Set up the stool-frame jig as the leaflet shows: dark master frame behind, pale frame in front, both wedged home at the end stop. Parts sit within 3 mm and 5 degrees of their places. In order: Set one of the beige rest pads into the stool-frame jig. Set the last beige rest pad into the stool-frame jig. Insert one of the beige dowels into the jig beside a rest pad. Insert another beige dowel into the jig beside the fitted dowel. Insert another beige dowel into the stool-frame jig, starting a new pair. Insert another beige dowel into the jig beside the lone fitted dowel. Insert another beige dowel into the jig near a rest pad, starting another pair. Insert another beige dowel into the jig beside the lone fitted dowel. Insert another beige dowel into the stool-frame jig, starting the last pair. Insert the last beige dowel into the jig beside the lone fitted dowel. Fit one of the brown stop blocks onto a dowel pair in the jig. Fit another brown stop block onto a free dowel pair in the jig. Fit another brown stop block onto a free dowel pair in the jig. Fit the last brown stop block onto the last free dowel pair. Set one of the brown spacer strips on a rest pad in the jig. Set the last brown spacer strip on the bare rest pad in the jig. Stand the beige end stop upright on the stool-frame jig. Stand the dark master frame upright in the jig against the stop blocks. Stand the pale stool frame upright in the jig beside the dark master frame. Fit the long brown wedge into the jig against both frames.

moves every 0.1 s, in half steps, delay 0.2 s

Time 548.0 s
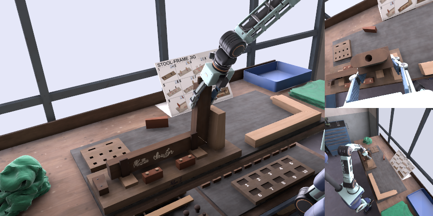C525 R531621516466587535586513549080e628511493

R505482491
R511464480
R515450476
R516446474
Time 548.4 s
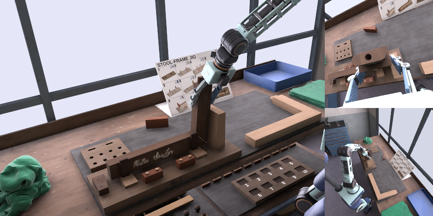C525 R532619515465587535586514549081e629510492

R514444473
R513444477
R509436486
R504434495
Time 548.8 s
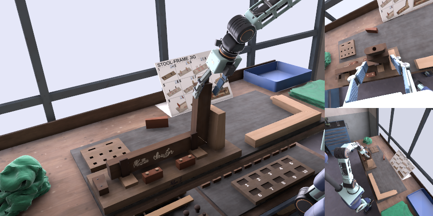C525 R536607509465587535586515549081e638507491

R499456502
R499486502e502500510
Re499500514
hold
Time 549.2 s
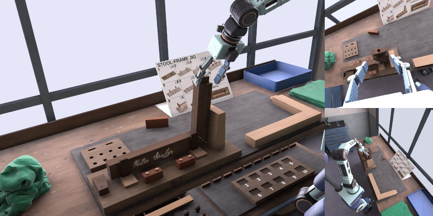C525 R537596508465587535586514550081e644506491

Re497500513
hold
Re499502517
hold
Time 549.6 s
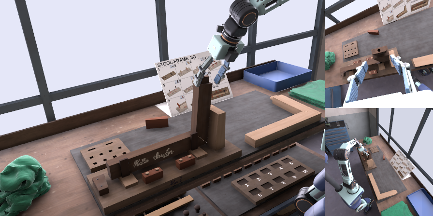C525 R537596508465587535586514549081e643506494

Re496502520
Re495502525
Re497504523
Re497504523
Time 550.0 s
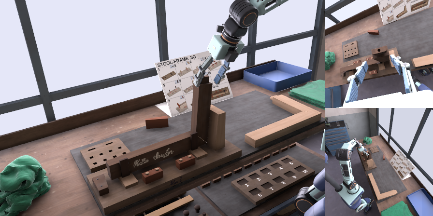C525 R537596508465587535586514549081e643506497

Re496504527
Re493506531
Re492508535
Re490510541
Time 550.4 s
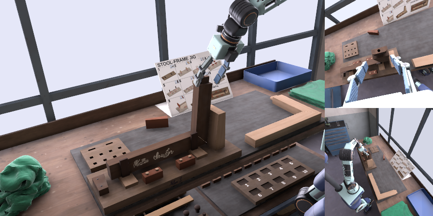C525 R537596508465587535586514549081e642507503

Re489512545
Re486516551
R505488504497504500500e496512543
R519458515492514501500e523498516
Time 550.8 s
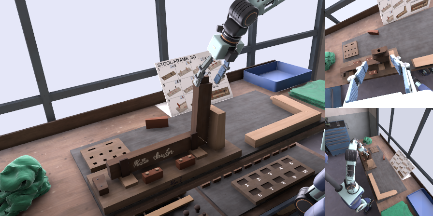C525 R537596508465587535586514549081e640509511

R537446531486528501500e546488494
R557472547477544502500e557486487
R573506560470554501500e559488494
R580530566467558502500e558494509
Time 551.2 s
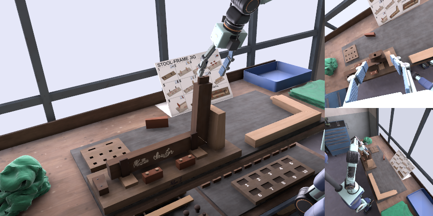C525 R542588513469589533592519534081e645509516

R583540569467562502500e558502524
R585546570466564500500e556510536
R585544570466564500500e556512539
R586544568467564499500e553512530
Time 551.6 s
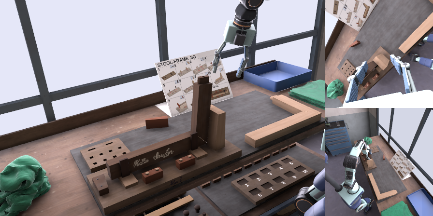C525 R559594527479596521596524487081e658508517

R585544567473564496500e542510522
R585544570475566490500e527508514
R582542567477564487500
R583544569479566485500
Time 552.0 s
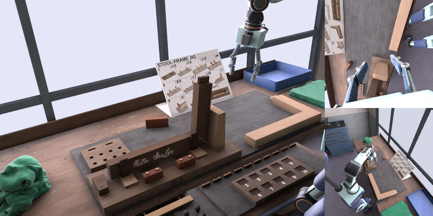C525 R578604543487599506578514439081e670511524

R586544568478566482500
R583542569480564481500
R583542569481564479500
R583542569482566480500
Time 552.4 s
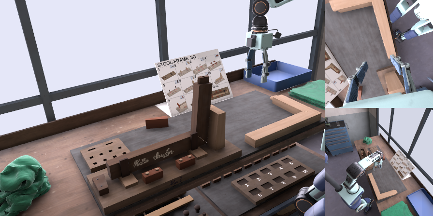C525 R596614558498600492539493408081e672513528

R582542567485564477500e510532554
R583542569488562474500
R582544570490562468500
R582544570492562465500
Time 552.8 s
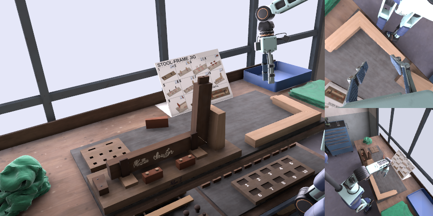C525 R614623573506597477489477403081e674518539

R582544570494560464500
R583542569495558462500e492556560
R581544569493558461500e493566565
R577552566494556464500
